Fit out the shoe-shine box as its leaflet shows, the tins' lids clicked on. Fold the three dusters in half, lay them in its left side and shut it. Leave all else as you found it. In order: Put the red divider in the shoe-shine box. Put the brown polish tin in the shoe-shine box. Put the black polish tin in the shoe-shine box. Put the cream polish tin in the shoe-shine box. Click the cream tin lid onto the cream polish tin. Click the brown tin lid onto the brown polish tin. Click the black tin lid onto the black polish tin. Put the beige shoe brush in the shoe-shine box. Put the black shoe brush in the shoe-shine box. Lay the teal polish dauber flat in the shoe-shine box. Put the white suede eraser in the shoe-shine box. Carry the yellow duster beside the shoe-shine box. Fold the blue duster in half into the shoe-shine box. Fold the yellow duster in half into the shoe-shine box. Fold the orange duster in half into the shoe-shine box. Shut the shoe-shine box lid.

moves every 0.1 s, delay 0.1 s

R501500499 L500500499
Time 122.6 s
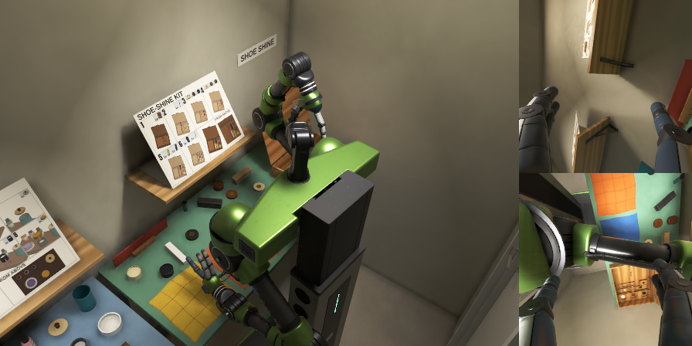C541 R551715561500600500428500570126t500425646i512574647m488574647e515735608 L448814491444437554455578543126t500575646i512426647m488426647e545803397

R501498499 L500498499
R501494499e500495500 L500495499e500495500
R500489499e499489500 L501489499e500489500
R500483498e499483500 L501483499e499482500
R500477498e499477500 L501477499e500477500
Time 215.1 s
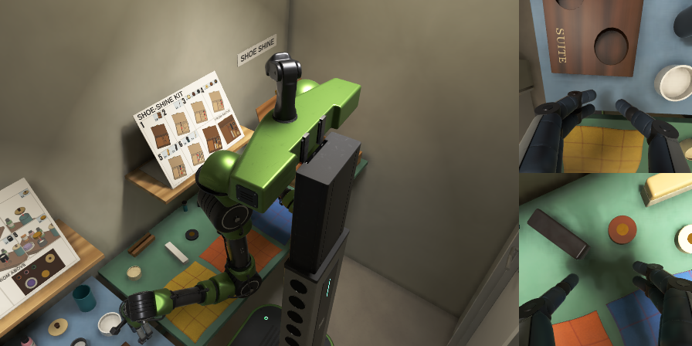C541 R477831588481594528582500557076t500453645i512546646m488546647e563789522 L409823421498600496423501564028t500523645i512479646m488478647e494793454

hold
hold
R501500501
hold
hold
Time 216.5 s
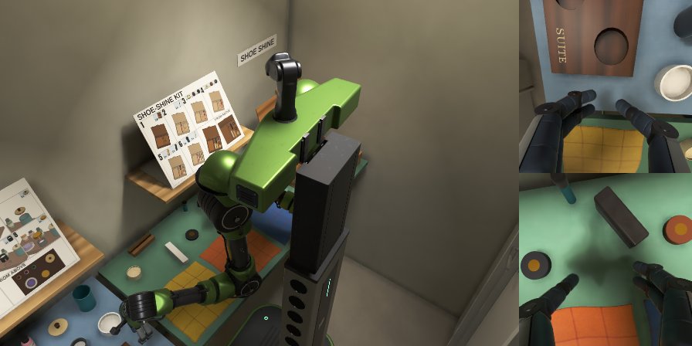C541 R460832565472593524562499579076t500453645i512546646m488546647e565791534 L409823421497600496423501564028t500523645i512479646m488478647e494793454

R463502446499489501500
R464502446499490500500
R465502446499491500500
R465502446499491500500
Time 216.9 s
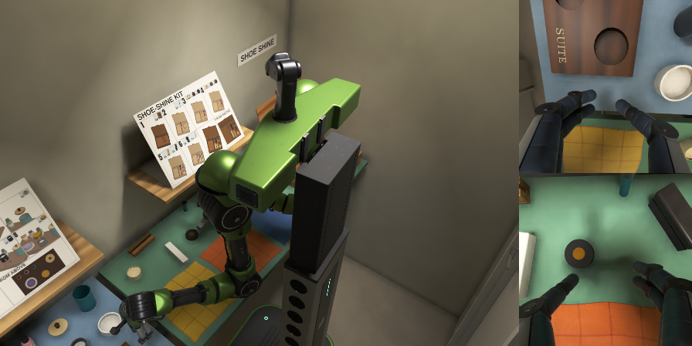C541 R447833547469593520551499586076t500453645i512546646m488546647e557793540 L409823421498600496423501564028t500523645i512479646m488478647e494793454

R464502446499492501500
R463502447499492501500
R462503448499492501500
R461503449499492500500
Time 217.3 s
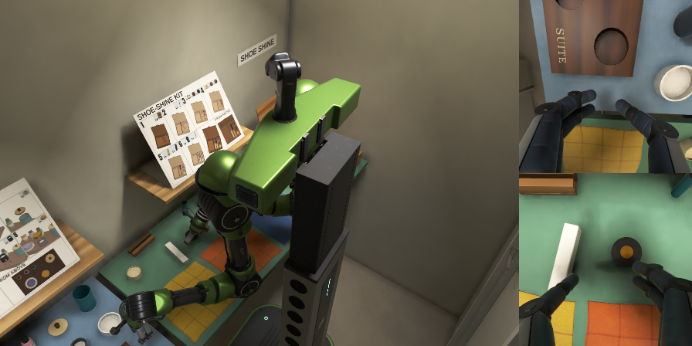C541 R435834528467593517543499590076t500453645i512546646m488546647e544794542 L409823421498600496423501564028t500523645i512479646m488478647e494793454

R459504451499493500500
R457504453499493499500
R455505455499493499500
R454506457499493498500
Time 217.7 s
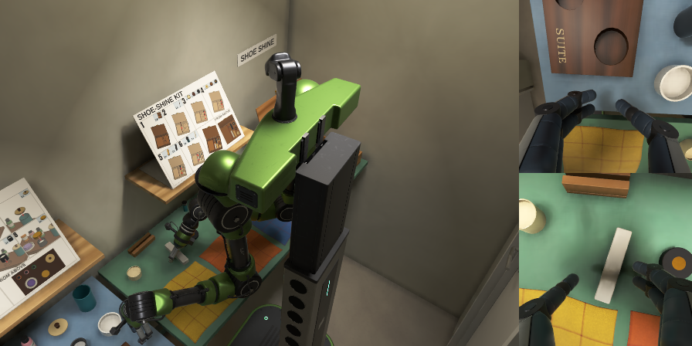C541 R420836512466593514535499594076t500453645i512546646m488546647e527792538 L409823421498600496423501564028t500523645i512479646m488478647e494793454

R456506461499494499500
R460506466499495499500
R467505473
R475504481499498500500
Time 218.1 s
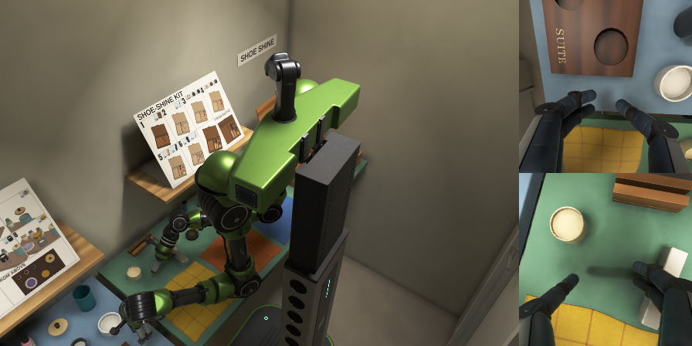C541 R405838498468594511529499596076t500453645i512546646m488546647e510787532 L409823421498600496423501564028t500523645i512479646m488478647e494793454

R485502489499498500500
hold
hold
hold
